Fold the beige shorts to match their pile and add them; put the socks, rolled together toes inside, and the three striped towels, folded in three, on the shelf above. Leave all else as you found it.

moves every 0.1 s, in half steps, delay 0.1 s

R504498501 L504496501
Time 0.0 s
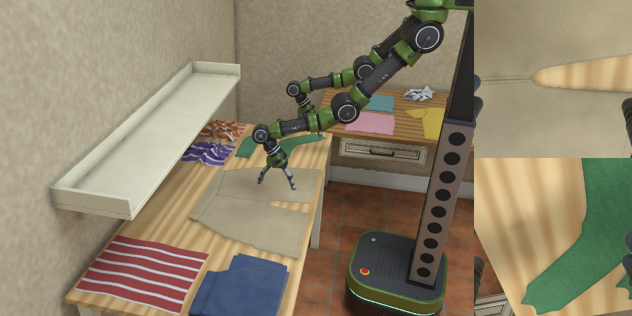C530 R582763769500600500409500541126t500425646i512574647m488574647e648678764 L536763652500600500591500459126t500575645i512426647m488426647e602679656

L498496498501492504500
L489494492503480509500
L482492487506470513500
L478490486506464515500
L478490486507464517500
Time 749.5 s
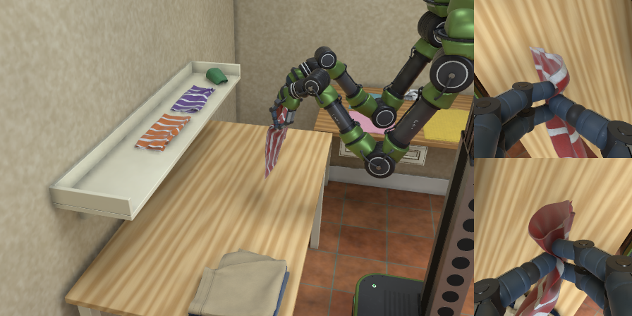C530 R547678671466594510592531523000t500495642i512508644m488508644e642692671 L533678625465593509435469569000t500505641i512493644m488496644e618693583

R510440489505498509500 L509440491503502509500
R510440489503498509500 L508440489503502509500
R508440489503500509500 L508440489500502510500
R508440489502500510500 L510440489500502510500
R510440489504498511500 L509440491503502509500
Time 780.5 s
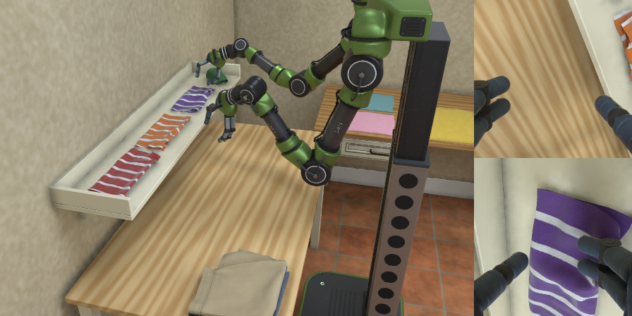C530 R458686767443582501582557498048t500467645i512532647m488532647e570677717 L477678613460591512440464572080t500549646i512452647m488452647e565698579

R528458474501496496500
R528458474
R528458476
R528460476500498498500
R526462478501496496500
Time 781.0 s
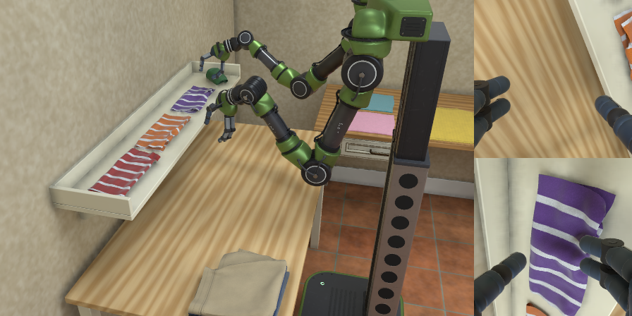C530 R463677762445583500583555500050t500466645i512533647m488533647e571679716 L477678613460591512440464572080t500549646i512452647m488452647e565698579

R519472483
hold
hold
hold
R524496473504498499500t500496500i500504500m500504500
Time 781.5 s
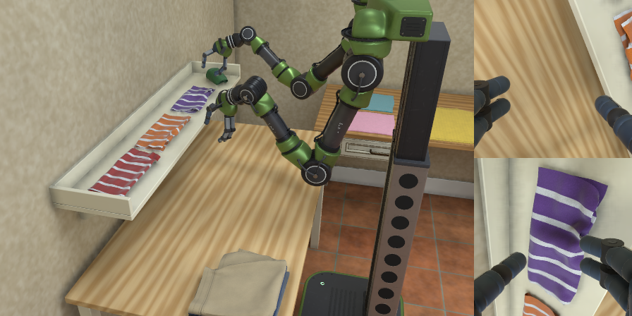C530 R466673760446584499584554502050t500466645i512533647m488533647e571679716 L477678613460591512440464572080t500549646i512452647m488452647e565698579

R546494448511496496500t500490500i500510500m500510500
R561492431515494494500m500510500
R564492425517494493500
R564492425518494491500
R562494425516492490500
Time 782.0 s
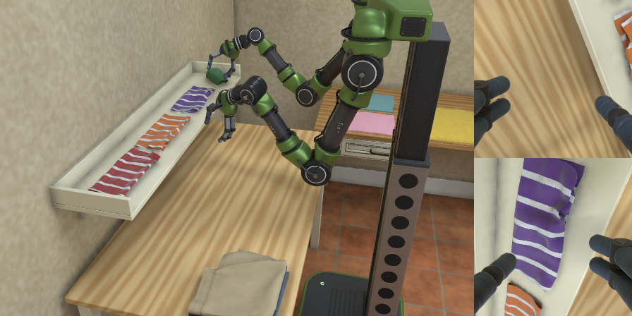C530 R478672746449586507586550510069t500457645i512542647m488543647e578687707 L477677613460591512440464572080t500549646i512452647m488452647e565698579

R562494427516492490500
R562494429515492492500t500496500i500504500m500504500
R563496431511494492500t500490500i500511500m500510500
R564498429507492493500t500490500
R563500431503492492500
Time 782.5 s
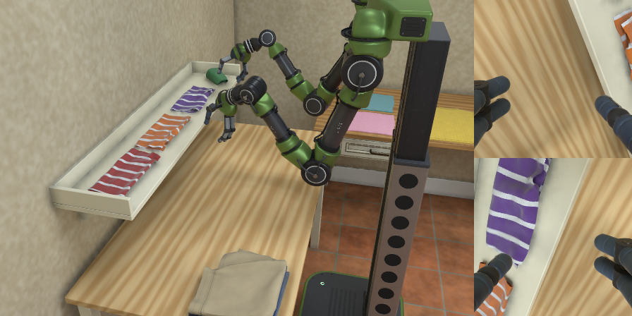C530 R490671732454588513588544519082t500450646i512549647m488549647e583692700 L477678613460591512440464572080t500549646i512452647m488452647e564698579

R561502431501490492500
R561504432501490492500
R561504432501490492500
R561502432501492492500
R557500434501492494500
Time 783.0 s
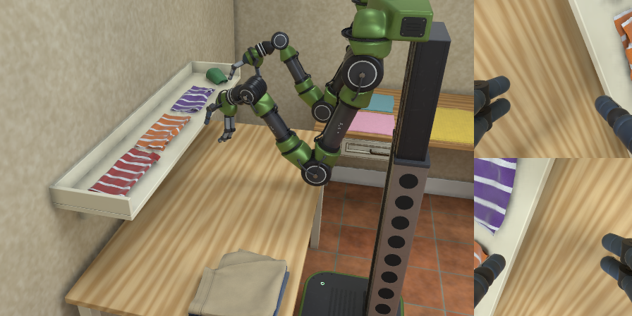C530 R503672717457590512588539526090t500446645i512553647m488552647e591696693 L477678613460591512440464572080t500549646i512452647m488452647e564698579

R540500453501494496500
R522500477
hold
hold
hold
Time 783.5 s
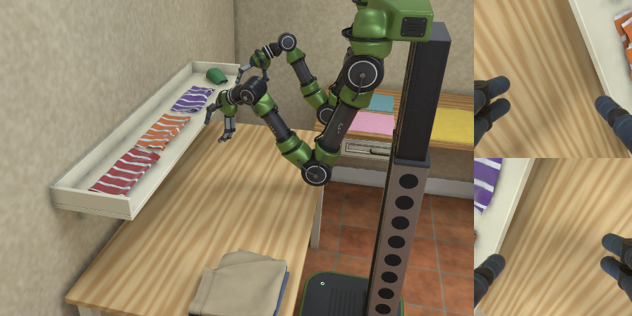C530 R510673710459591511588536529090t500446645i512553647m488552647e595698689 L477678613460591512440464572080t500549646i512452647m488452647e564698579

hold
hold
hold
hold
hold
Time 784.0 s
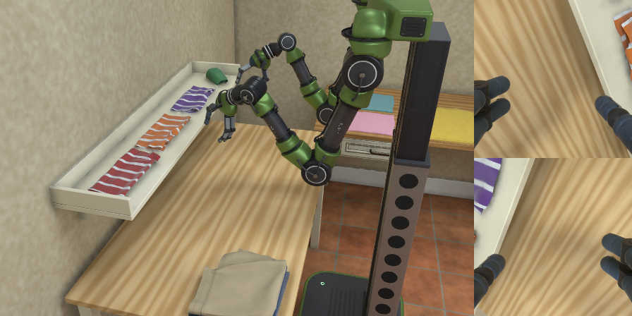C530 R510672710459591511588536529090t500446645i512553647m488552647e595698689 L477678613460591512440464572080t500549646i512452647m488452647e564698579

hold
hold
hold
hold
hold
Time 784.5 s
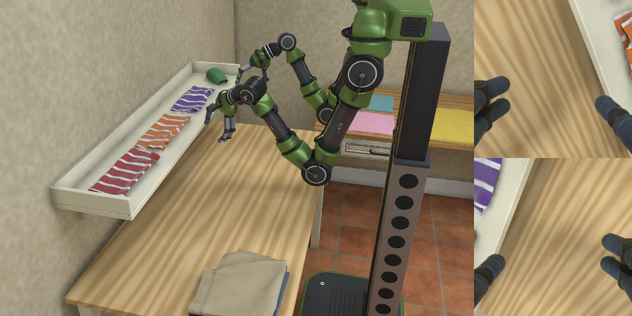C530 R510673710459591511588536529090t500446645i512553647m488552647e595698689 L477678613460591512440464572080t500549646i512452647m488452647e564698579

done
